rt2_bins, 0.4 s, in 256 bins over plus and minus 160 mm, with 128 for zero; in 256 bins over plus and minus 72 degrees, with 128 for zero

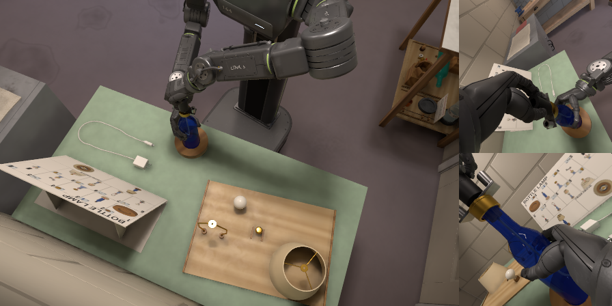R 434 0 133, 24 97 -3, 97 -24 1, 47, tips 12 7 105, 18 67 106, 3 67 106, -10 68 103, -23 76 91. L 426 -19 295, -3 2 -100, -53 85 3, 22, tips 13 -20 104, 20 -52 105, 5 -57 105, -9 -36 47, -18 -35 43. Base. Camera 789 371 1126, -33 -20 -92, -56 83 2

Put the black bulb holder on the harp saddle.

0 128 128 128 128 128 128 153 128 128 128 128 128 128 128 128 128 128 128 128 128 128 128 128 130 128 127 129 60 233 128 128 128 128 128 128 128 128 128 128 128 128 128 128 128 128 128 128
